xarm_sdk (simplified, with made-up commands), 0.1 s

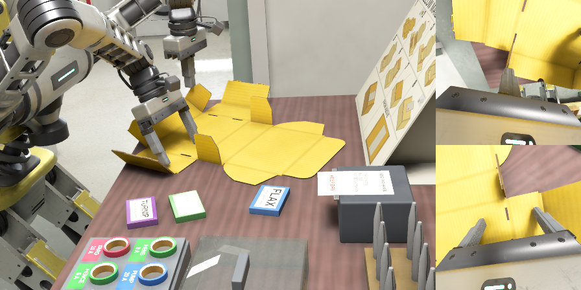R 374 -55 837, 39 -13 -91, -32 -95 0, 102. L 332 177 901, 0 0 -100, -30 -96 0, 0. Base. Camera 793 -1135 1377, -27 86 -42, 96 25 -9
right.set_servo_cartesian([374.5, -55.2, 837.5, -179.9, -24.6, -18.6])
right.set_gripper_position(790)
left.set_servo_cartesian([331.8, 177.0, 901.1, -179.8, 0.3, -17.2])
left.set_gripper_position(0)
base.move(0.0, 0.0, 0.0)

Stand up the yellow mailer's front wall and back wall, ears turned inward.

right.set_servo_cartesian([371.7, -56.8, 818.6, -180.4, -22.6, -16.6])
left.set_servo_cartesian([352.9, 169.0, 895.5, -180.0, 0.0, -17.2])
